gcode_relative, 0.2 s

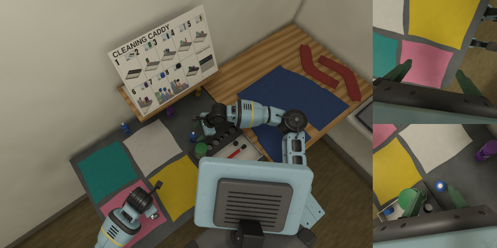R 582 -185 146, 17 39 -91, 92 -40 0, 64. L 435 201 184, 0 0 -100, -100 0 0, 110. Base. Camera 286 114 1210, 32 -24 -92, -60 -80 0

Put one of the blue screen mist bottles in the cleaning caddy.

T1 G91 G1 X7.1 Y-4.1 Z-0.8 A-0.3 B-0.3 C8.2 S61.7
